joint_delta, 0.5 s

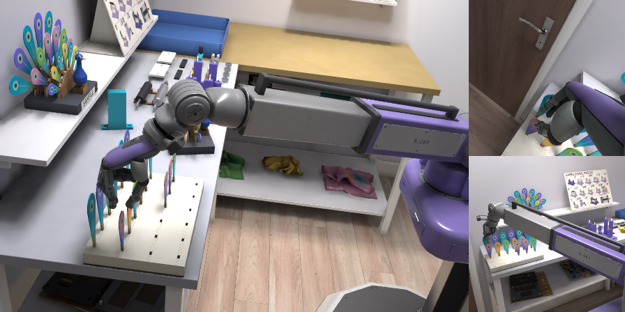R joints -25 102 261 -5 -63 24, 817 370 121, 0 17 -99, 100 9 1, 15, tips 15 33 122, 24 62 123, 6 62 123, -9 31 79, -18 32 70. Torso joints 493. Base. Camera 611 1123 698, 1 -86 -51, -99 -7 11

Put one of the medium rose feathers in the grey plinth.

R500495499499507501501t500500500i500500500m500500500r500500499l500500501 B500500500
